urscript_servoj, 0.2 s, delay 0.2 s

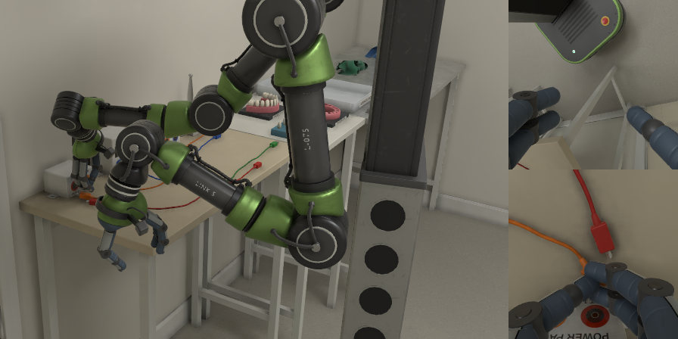R joints -8 31 61 -39 -102 -72, 638 -211 42, 5 -1 -100, 23 97 0, 0, tips 0 -3 143, 12 1 145, -12 1 145. L joints 3 -19 137 -10 -98 -140, 332 211 126, -15 -30 -94, 69 65 -32, 59, tips 0 39 145, 12 -37 147, -12 -37 147. Torso joints 706. Base. Camera -80 1243 769, 18 -91 -39, -98 -21 5
servoj([-0.1432, 0.5339, 1.0649, -0.6782, -1.7881, -1.2639]) # right
rq_move(255) # right
set_thumb([0.000, -0.003, 0.143]) # right
set_index([0.012, 0.001, 0.145]) # right
set_middle([-0.012, 0.001, 0.145]) # right
servoj([0.0452, -0.3271, 2.3910, -0.1772, -1.7110, -2.4367]) # left
rq_move(135) # left
set_thumb([0.000, 0.039, 0.145]) # left
set_index([0.012, -0.037, 0.147]) # left
set_middle([-0.012, -0.037, 0.147]) # left
set_torso([0.706])
set_base([0.000, 0.000, 0.0000])

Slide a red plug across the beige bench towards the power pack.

servoj([-0.1911, 0.3727, 1.3274, -0.7097, -1.7207, -1.4912]) # right
rq_move(201) # right
set_thumb([0.000, -0.023, 0.146]) # right
set_index([0.012, 0.022, 0.147]) # right
set_middle([-0.012, 0.022, 0.147]) # right
set_base([0.000, 0.000, -0.0001])
